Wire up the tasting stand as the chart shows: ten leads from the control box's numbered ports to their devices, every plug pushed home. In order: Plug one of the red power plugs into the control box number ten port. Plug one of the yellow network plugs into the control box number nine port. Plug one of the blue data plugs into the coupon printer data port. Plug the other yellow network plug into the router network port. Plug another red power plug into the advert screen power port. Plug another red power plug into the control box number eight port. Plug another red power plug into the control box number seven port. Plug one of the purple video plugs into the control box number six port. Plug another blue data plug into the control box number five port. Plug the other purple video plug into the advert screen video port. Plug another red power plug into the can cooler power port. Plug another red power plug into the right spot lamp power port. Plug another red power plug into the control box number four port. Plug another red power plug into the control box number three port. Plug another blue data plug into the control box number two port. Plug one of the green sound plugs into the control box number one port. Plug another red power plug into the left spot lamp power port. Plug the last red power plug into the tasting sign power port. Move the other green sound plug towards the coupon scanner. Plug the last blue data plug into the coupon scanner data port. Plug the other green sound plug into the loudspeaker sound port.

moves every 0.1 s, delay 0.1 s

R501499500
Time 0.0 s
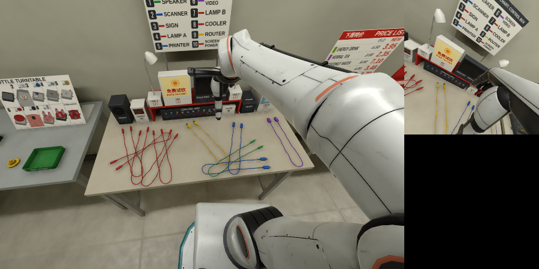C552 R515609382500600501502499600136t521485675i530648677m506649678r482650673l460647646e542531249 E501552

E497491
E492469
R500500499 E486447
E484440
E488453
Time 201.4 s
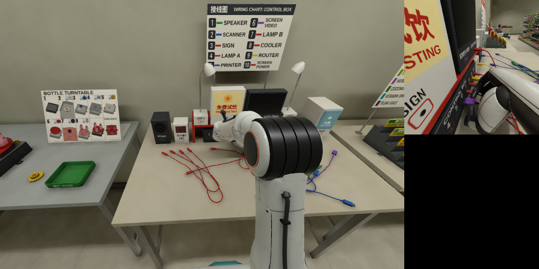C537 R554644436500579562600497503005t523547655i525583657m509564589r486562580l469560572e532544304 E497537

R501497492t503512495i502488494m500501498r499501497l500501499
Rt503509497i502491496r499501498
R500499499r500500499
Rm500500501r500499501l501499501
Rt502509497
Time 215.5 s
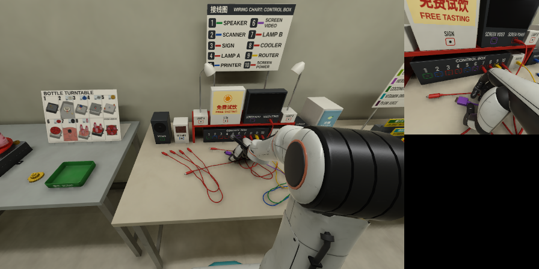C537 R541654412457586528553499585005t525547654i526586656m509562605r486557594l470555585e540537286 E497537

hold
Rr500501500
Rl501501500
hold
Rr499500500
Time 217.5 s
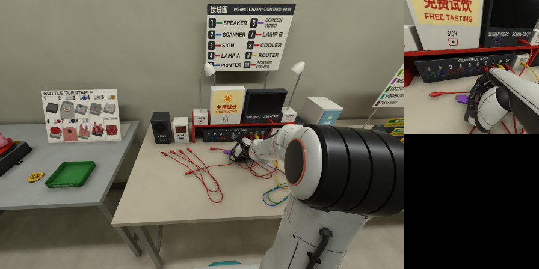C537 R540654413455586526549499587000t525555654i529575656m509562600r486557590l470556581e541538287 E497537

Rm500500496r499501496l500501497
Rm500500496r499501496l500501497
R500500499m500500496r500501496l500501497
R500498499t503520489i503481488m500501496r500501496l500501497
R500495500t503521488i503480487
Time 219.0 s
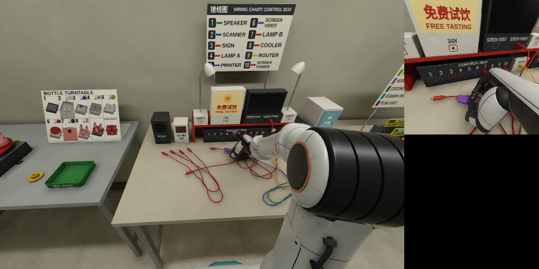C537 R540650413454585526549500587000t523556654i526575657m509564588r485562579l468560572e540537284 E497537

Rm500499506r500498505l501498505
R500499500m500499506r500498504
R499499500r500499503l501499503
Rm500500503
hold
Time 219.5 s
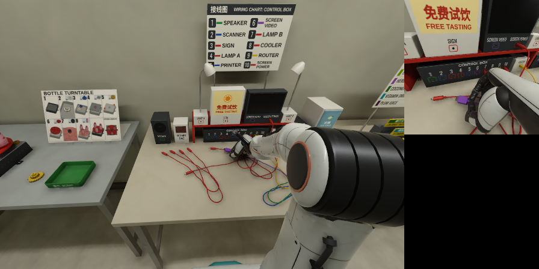C537 R540650413454585526549500587000t523555655i527575657m509562596r485559585l469557577e540537285 E497537

hold
R502491499502500500500
R503485500503501500500
R507485501503506500500
R510491503502511501500
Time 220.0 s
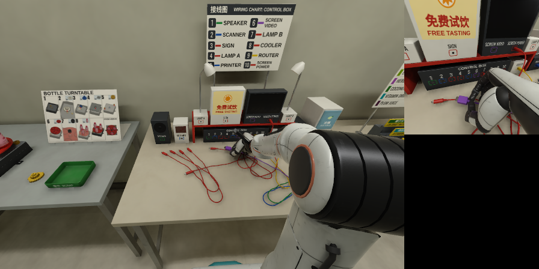C537 R541646413455584529551498586000t524555655i527575657m509562598r485559586l470557578e540536282 E497537

R510494503502514502500r500499501
R508497503501516502500m500500501l500500501
R507499502500517502500
R507500502500516502500m500500502r500500501l501500501
R508500502500516502500r500500501l501500501
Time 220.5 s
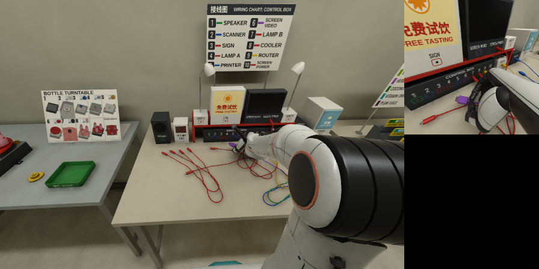C537 R546643416462582543573498568000t524555655i527575657m509562598r486558587l469557579e539536280 E497537

R508500502501517502500r500500501l501500501
R507501503501517501500r500500501
R506501503500516501500
R505501504500516502500m500500501
R506501505500517502500
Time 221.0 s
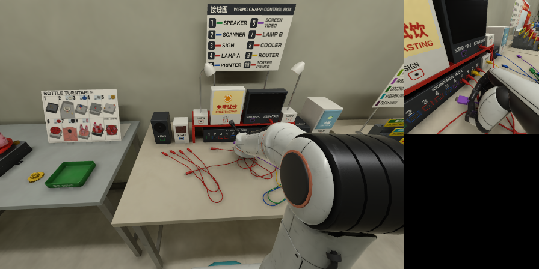C537 R551643418474580554590501543000t524555655i527575657m509562600r486558589l470556580e537536281 E497537

R506501506500516502500
R504501506500516502500
R503501506500516502500
R502502507500516502500
R501503511501513502500
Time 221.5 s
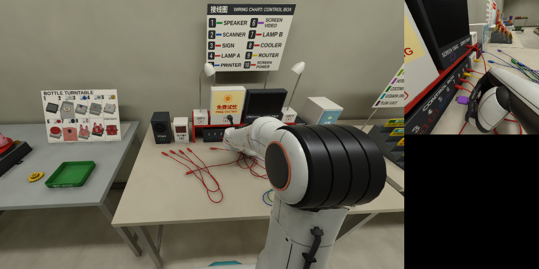C537 R554644422487579560599505516000t524555655i527575657m509562600r486558589l470556580e535538289 E497537

R500503513501509501500
R499501508
R499499502500501500500
R501499499
hold
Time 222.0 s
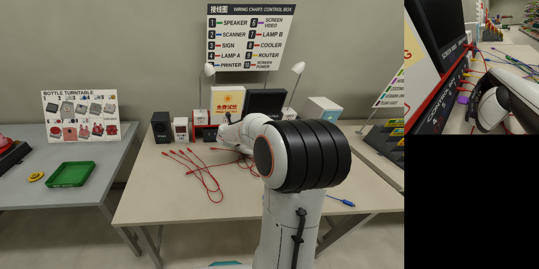C537 R554645426494578562600507501000t524555655i527575657m509562600r486558589l470556580e533541296 E497537

Rm500500499r500500499
Rl500500499
R500499500500500501500
R500499503499502501500m500500499
R500499506498503502500
R500500507498503502500
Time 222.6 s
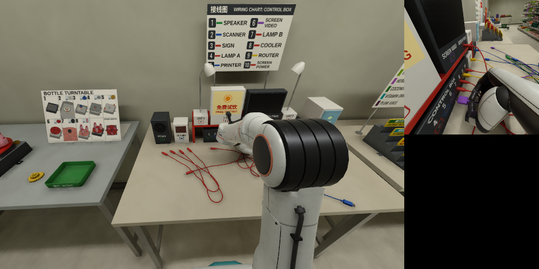C537 R554645428494579561600508499000t524555655i527575657m509562599r486558588l469556579e533541297 E497537

R501499505
R500499503
R500498502500500501500
R500499502
R500499502500500500500
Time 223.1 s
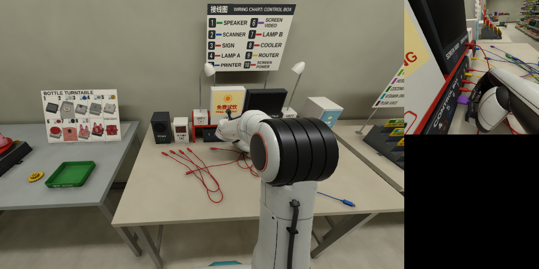C537 R554645430494580560599510497000t524555655i527575657m509562599r486558588l469556579e533542300 E497537

R500499502
hold
hold
R500499501i501495497
Rt502506498i501494497
hold
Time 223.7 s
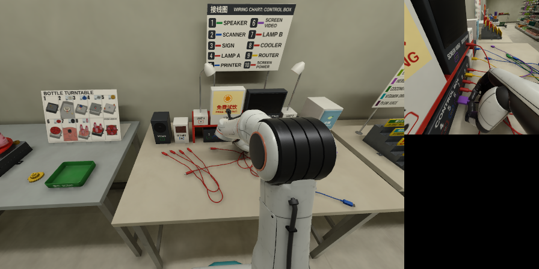C537 R554645431494580560599510497000t523555655i527575657m509562599r486558588l469556579e533542301 E497537

R500499501t502507497i501493496
R500499503t502508497
R500499504i501492496r500500499
R500499504t502509496m500500499
R500499505i502491495
R500499506
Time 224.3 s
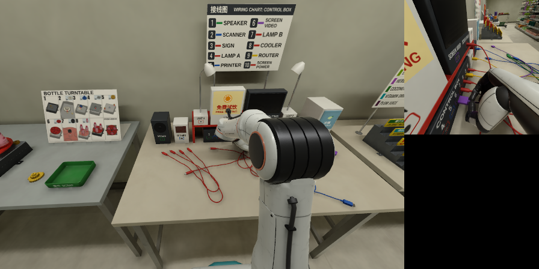C537 R554645432494580560599510497000t523555654i526575657m510562598r486558587l469556579e533543302 E497537

R500499506t503510496i502490495m499500499r500501499l501501499
hold
R499499505t503511495i502489494m500500499
hold
Rt503513494i502488493m500500499r500500498l500500499
hold
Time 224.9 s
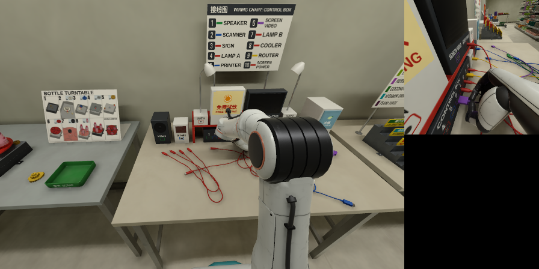C537 R554645432494580560599510497000t523555654i527575657m509562597r486559586l470557578e533543302 E497537

R499499506t504514494i503487493m500500498l500500499
R499499508
R499499509t504515493i503486492r500501499l501500499
R499497511
R498497511t503516492i500484491m500501499r500501499
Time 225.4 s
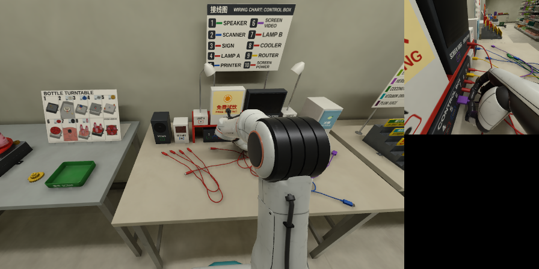C537 R554645433494580560599510496000t522556655i528575657m509562595r486559584l470557577e533544303 E497537

R499498509
hold
Rt505517491i503483491m500500499r499500498l500501499
hold
R499498506t505515492i503485492r500500499
R500499500500500500500t504506496i501495496m500499504r500498503l501498503
R500499497t503496499i499506499m500499505r500499506l501499504
R500499497t503492500i499510500m500497507r500499505l501497505
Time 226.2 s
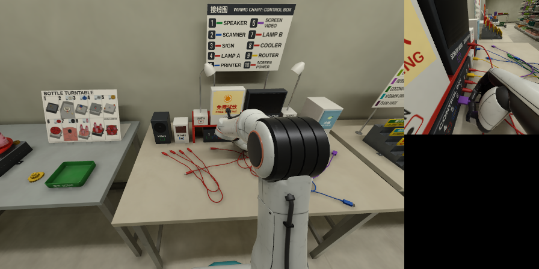C537 R554645433494580560599510496000t522556654i526575656m509563594r486559583l469558576e533543303 E497537

Rt502492501i498511501m500497506l501497504
Ri499509502m500499505r500500503l501498504
Rt500499500r500500503
Rm499501502r500500503l500501502
Rm499501502r500500503
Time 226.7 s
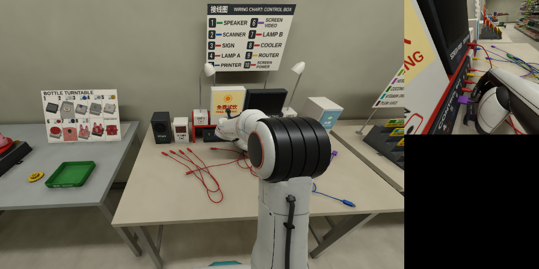C537 R554645432495580560599510496005t524547655i525587657m509560603r486558590l470554582e533543302 E497537

Rm500501502r500499502l500501501
Ri499500500m500501501r500499502
Rm500501501
R501498499t500496500i499504500
R501492497t500493500i499507500
R501486495i499508500
R501485490498497498500i499503500
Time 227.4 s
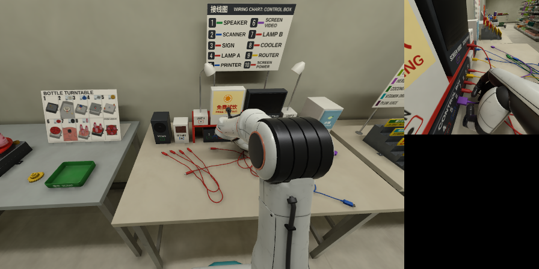C537 R555643432495580560599510496013t524543654i524593657m509562606r486557594l470555584e533543302 E497537

R501488486496494495500i500499500
R501489484495494494500i500497500
R502488483495494494500
R508483478498497496500
R517479472501501499500
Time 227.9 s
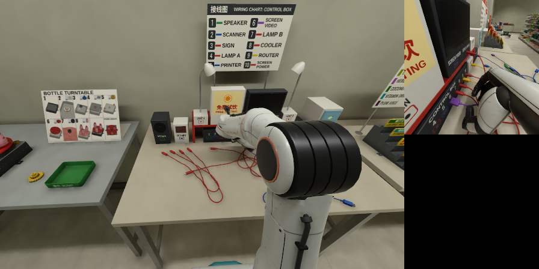C537 R556637423497584554600500505015t524541654i524593657m509562606r486557594l470555584e534539293 E497537

R530485465501504500500
R541494461499506500500
R547501458498508500500
R547503460498509500500
R551504466498510500500
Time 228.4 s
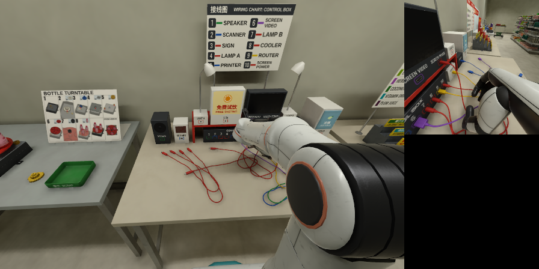C537 R575633404502584554600500496015t524541654i524593657m509562605r486557594l470555584e537535276 E497537

R554505475498510499500
R557506492499510499500
R558506511500510499500
R555506527500509499500
R550506535501507498500
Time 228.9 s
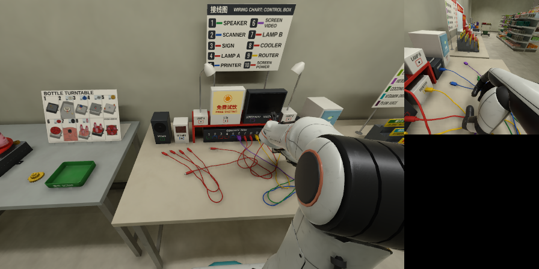C537 R606636399510585552598501479015t524541654i524593657m509562605r486557594l470555584e540536279 E497537

R549509539502506498500
R545514537502504498500
R535522528500503498500
R522525517499502499500
R510516508
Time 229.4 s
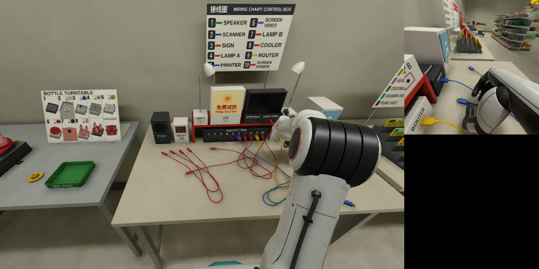C537 R628644416515585550596500472015t524541654i524593657m509562605r486557594l470555584e551545302 E497537

hold
hold
hold
hold
hold
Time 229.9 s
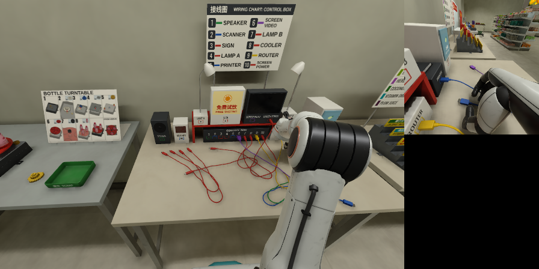C537 R630647418515585550596500472015t524541654i524593657m509562605r486557594l470555584e553547306 E497537

R500500500
R502501501500499500500
R503502501500498500500
R503502501500498500500
R503502502500498500500
R503502502
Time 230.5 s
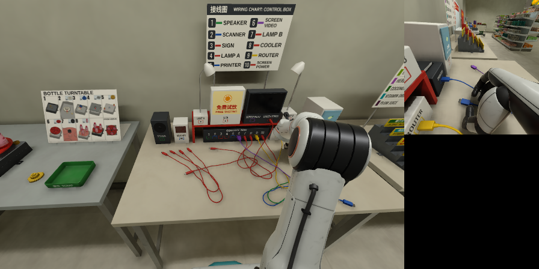C537 R630648418514585550596499473015t524541654i524593657m509562605r486557594l470555584e554548307 E497537

R503502502500498499500
R503502502
R503503501500498500500
R503502501
R502502501501499500500
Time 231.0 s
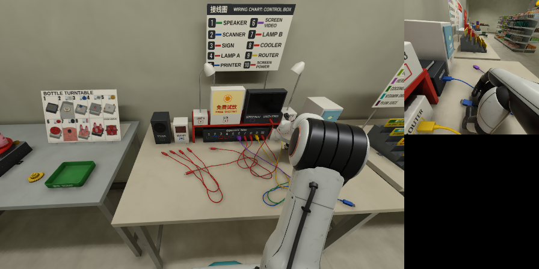C537 R632650420513586550597499477015t524541654i524593657m509562605r486557594l470555584e555549309 E497537

R501503500
R500504499
R500503499
R500503499
R500503499
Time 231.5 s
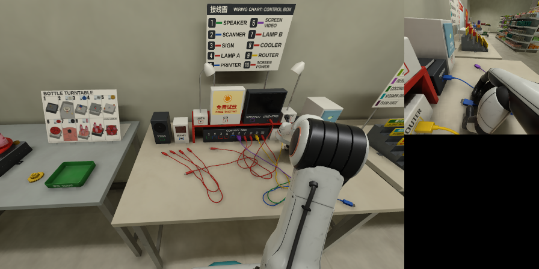C537 R633652421512585551598499478015t524541654i524593657m509562605r486557594l470555584e556550309 E497537

R500504499
R500504499
R500499499
R499498499
hold
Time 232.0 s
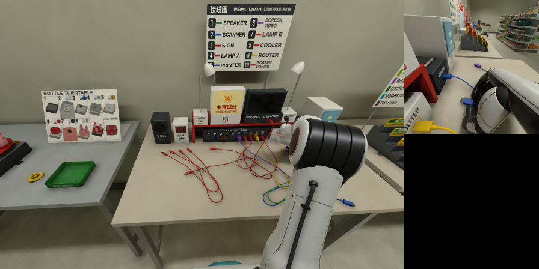C537 R633653421513585551598499478015t524541654i524592656m509562605r486557594l470555584e557550310 E497537

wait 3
Rt500499500i500499499
R499500499t500504501i501495500
hold
R500500499t500504500i501495500
Rt499503500i500495500
R500500499i500495500
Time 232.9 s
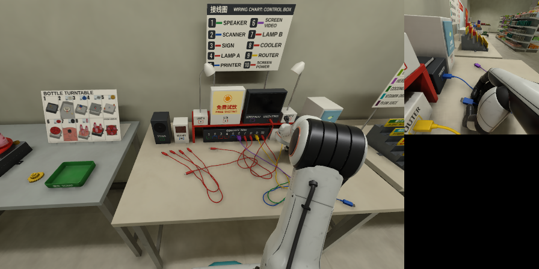C537 R633653421512585551598499478009t525545655i525588657m509562605r486557594l470555584e556550310 E497537

Rt499502500i500495500
Rt500503500i501495500
Rt500504500i501495500
Rt500501499i500497499
Rt500506497i501493496m500500497r500501497l501501498
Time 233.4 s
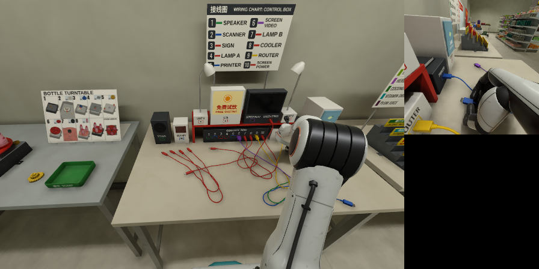C537 R633653421512585551598499478004t525547655i526583657m509562605r486557594l470555584e557550310 E497537

Rt501511495i502489494m500499495r500500496l501501496
Rt501512495i502488494r500500496
Rt501510496i502491495m500500495r500500496l501501496
Rt500506498i501494497m500500495r500500496l501501497
R500497499t500505499i501495498r500500496l501501497
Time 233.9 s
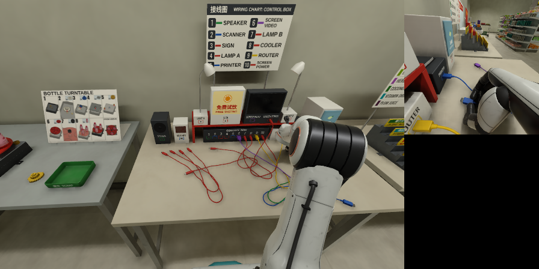C537 R633654421512585551598499478002t525548654i526581656m509561600r486557589l470556580e557550310 E497537

R499487498501500499500m500500496r500501496l500501497
R496474495503500498500m500500496r500501496l500501497
R485467483t500506498i500494497m500500496r499501496l500501497
R475469470501501499500m500501496r499501496l500501497
R468477461i501493497
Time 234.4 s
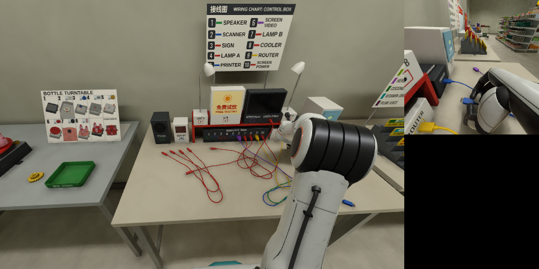C537 R630645417514584553597498478002t524548655i526581657m509561593r486558583l470558575e553546303 E497537

R463486457499501501500t501508497i501492497m500502498r500502498l500501498
R462491456498500501500t501509497i502491496m500502498
R462492456t501510496i502490495r500502499
R462493454498499501500t501511495i502489494
R461493456t501512495i502488494
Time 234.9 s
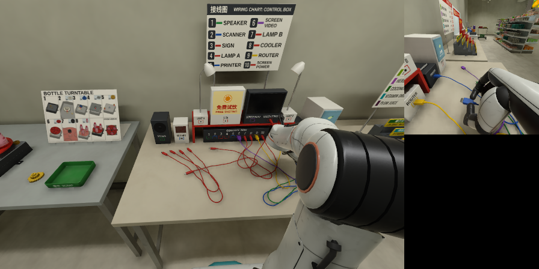C537 R614637397515583553597497477003t524548655i526581657m509564589r486560580l469560572e541536280 E497537

R456495465499496501500
R451497477499493501500
R450502500498492501500
R452506521497492501500
R455509535496492501500
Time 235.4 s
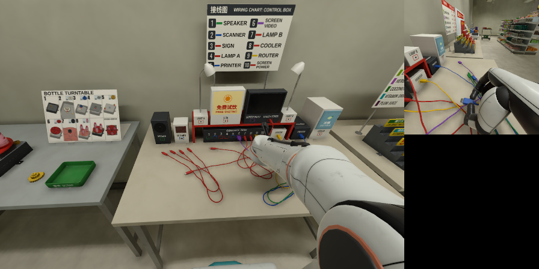C537 R587634381512583554599496485003t524548654i526581657m509564589r486561580l469560572e536535259 E497537

R457508541497492501500
R458508542498493501500
R458508542499494501500
R459509542500495500500
R461509543500496500500
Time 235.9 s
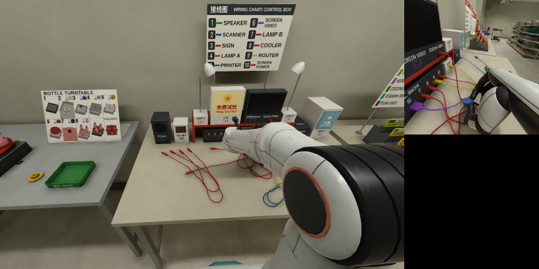C537 R563639401506586551600495496003t524548654i526581657m509564589r486561580l469560572e535535278 E497537

R465510545
R472510545502499501500
R483510539503500501500
R492508530
R498504517502500500500
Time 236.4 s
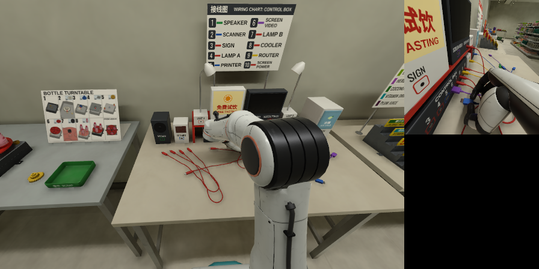C537 R547644425505586551600495498003t523549654i526581657m509564589r486561580l469560572e529543301 E497537

hold
Rt502510496i502489494
R500498499t502507497i502492496r499501499
Rt501506498i501494497
R500499500t501507497i501493496
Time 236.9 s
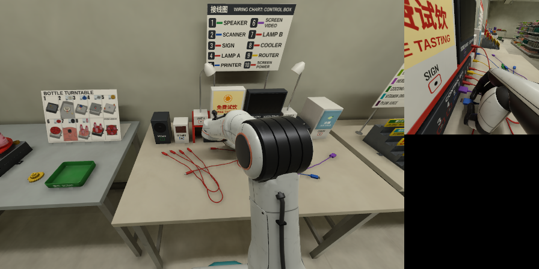C537 R546645429505585553600495498003t524548654i526581657m509564589r486561579l469560572e528545304 E497537

R500499502501502501500t502509497i502490495m500500501
R500498505501504502500t502510496
R500498507502504502500
R501499507502504501500
R501499505501503501500
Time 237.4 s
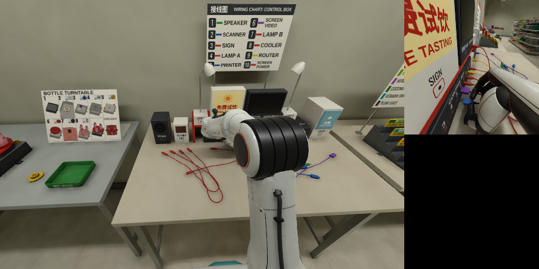C537 R546645431506584554600497495003t524549654i526581658m509564589r485561579l469560572e528546307 E497537

R500498504m500500499
R500499504t502511496i502489494
R500500504t502510496
R500500505t502512496i502488494
R500499506t502514494i502486493
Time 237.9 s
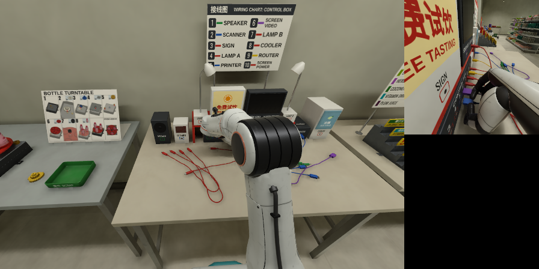C537 R546644434507584554600498491003t524549654i527581657m509564589r485561579l469560572e527547309 E497537

R500499506t502516493i502485492
Rt502518492i502483491
Rt503519491i503481489
Rt504520491
R501501504
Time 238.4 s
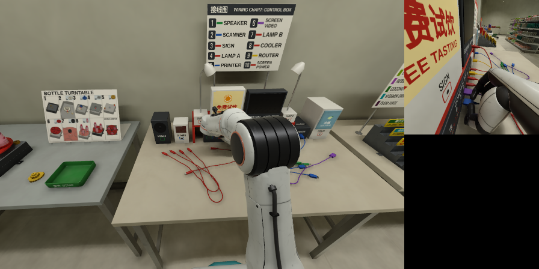C537 R546644435507583555600498490002t523549654i526581657m509564589r485561579l469560572e527548310 E497537

R501501503
R501500497
R501499490500500501500
R501499490t504518492i504482490
R500498495500500500500t503514494i503486492m500501499r500501499
Rt502510496i500489494l500500499
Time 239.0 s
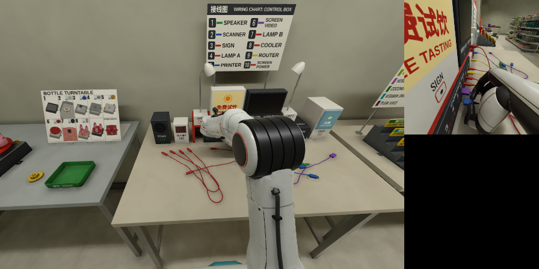C537 R546644432507583555600498490002t524549655i528581657m509564589r485561579l469560572e527546307 E497537

Rt501509496
Ri500490495
Rm500499501l501500501
hold
R501499499
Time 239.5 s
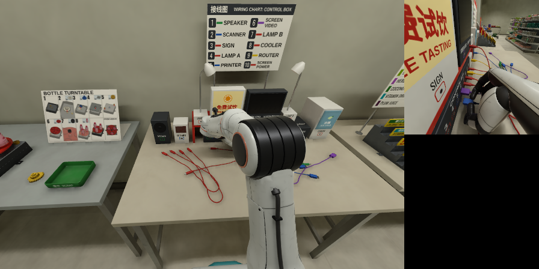C537 R546644432507583555600498490003t524549655i526581658m509565588r486562578l468560571e527546307 E497537

hold
hold
hold
hold
R501500500499500500500
R501501502499499499500
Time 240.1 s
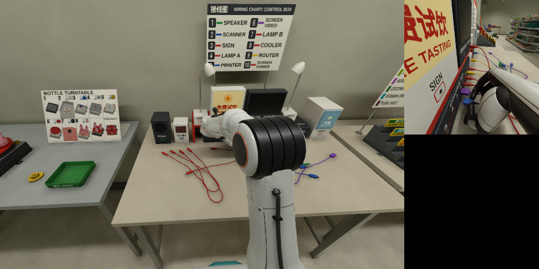C537 R546644432507583555600498490003t524549655i526581658m509564589r486562579l469560572e527546307 E497537

R501501504
R500500504
R500499503
R500499503
R500499504t502511495i502489494r500499500
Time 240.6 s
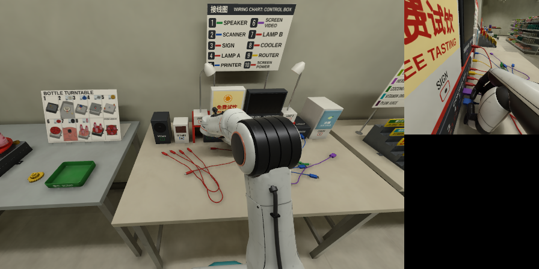C537 R546644434507584554600497491003t524549655i526581658m509564589r486562579l469560572e527547309 E497537

R500499505t502513495i502487493
Rt502515494i503485492
R501500504t502516493i503484491
Rt503518491i504482489
Rt503520490i504480488
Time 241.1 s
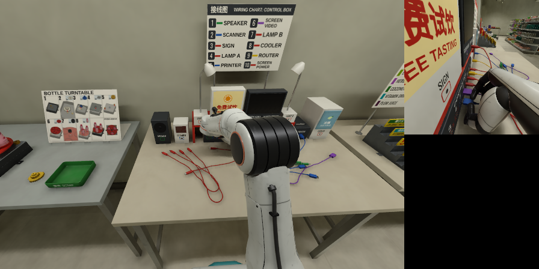C537 R546644434508584554599497490003t523549655i526581657m509564589r486561579l469560572e527548310 E497537

hold
hold
hold
hold
hold
R501500495
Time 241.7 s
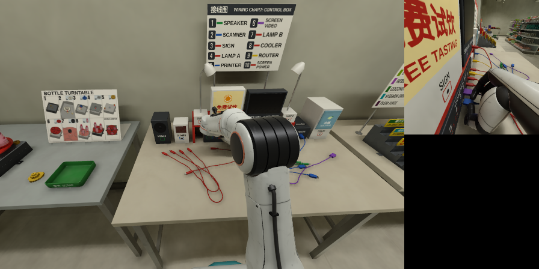C537 R546644435508584554599497490003t523548655i526581657m509564589r486561579l469560572e527548310 E497537

R501499489500500500500
R501499490500501500500t504519491i504482489
Rt503514494i503486492m500501499r500501499
Rt502510496i502490495l500500499
R501499499
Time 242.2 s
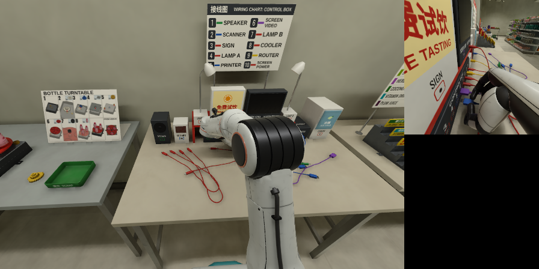C537 R546644431508584554599496490003t523549655i526581657m509565588r486561579l469560572e527546307 E497537

Rl501500500
Rm500499501l501500501
R500498501500500501500
R499498503
R499499504
R500500504
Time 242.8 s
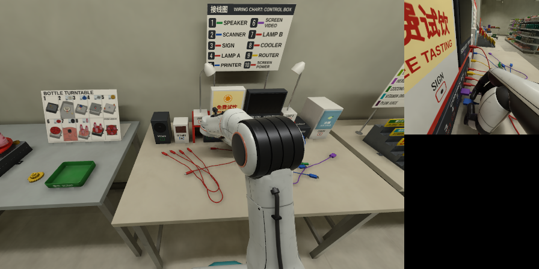C537 R546644432508584554599497490003t523548655i526581657m509564589r486562579l469560572e527547308 E497537

R500499503
R500498503
R500498504
R501499503
R500499503i502489494r499500500
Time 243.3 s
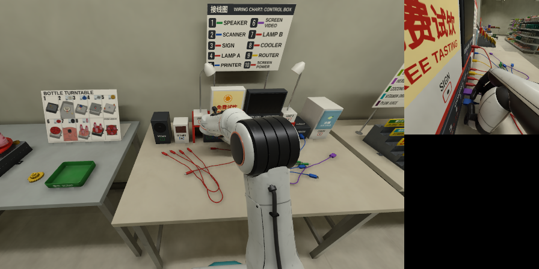C537 R546644434508584554599497490003t523549655i526581657m509564589r486562579l469560572e527548310 E497537

Rt502512495i503487493
Rt502514494i503485492
Rt502516493i503483491
Rt503518492i503482489
Rt503520491i504480488
